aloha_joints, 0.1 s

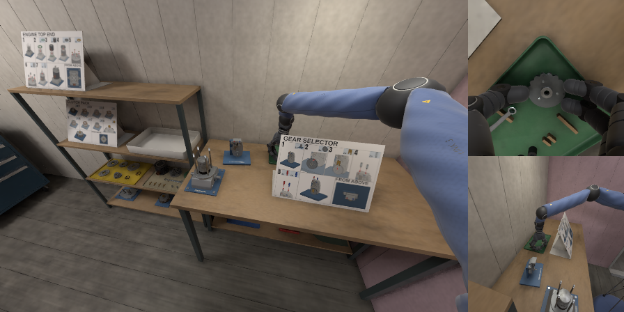R joints 101 9 -119 63 -69 22 98, 958 -36 834, 0 1 -100, 68 73 0, 45, tips 0 -35 160, 15 33 161, -15 33 161. Torso joints 623. Base. Camera 142 20 1452, 76 21 -62, 27 -96 0
[1.759, 0.164, -2.084, 1.107, -1.206, 0.380, 1.713, 0.30, 0.000, -0.035, 0.160, 0.015, 0.033, 0.161, -0.015, 0.033, 0.161, 0.623, 0.000, 0.000, 0.000]

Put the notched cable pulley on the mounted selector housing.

[1.759, 0.163, -2.084, 1.107, -1.206, 0.381, 1.713, 0.20, 0.000, -0.028, 0.156, 0.015, 0.028, 0.158, -0.015, 0.028, 0.158, 0.623, 0.000, 0.000, 0.000]
